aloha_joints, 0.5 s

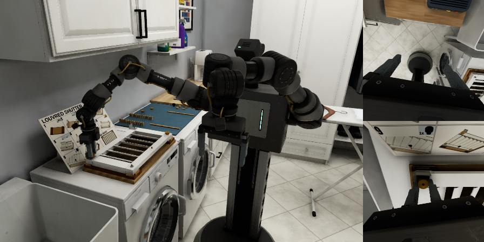R joints -41 130 -5 82 -39 35 4, 454 -654 87, 0 0 -100, -94 -33 0, 25. L joints 133 -16 -148 46 -74 76 140, 606 60 336, 0 0 -100, 0 -100 0, 110. Torso joints 689. Base. Camera 1216 261 692, -82 -44 -37, -48 88 0
[2.317, -0.283, -2.575, 0.806, -1.284, 1.325, 2.451, 1.00, -0.712, 2.270, -0.091, 1.434, -0.688, 0.617, 0.065, 0.22, 0.689, 0.000, 0.000, 0.000]

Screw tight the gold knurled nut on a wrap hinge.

[2.317, -0.282, -2.575, 0.806, -1.284, 1.324, 2.451, 1.00, -0.743, 2.177, 0.111, 1.384, -0.918, 0.552, 0.911, 0.36, 0.690, 0.000, 0.000, 0.000]
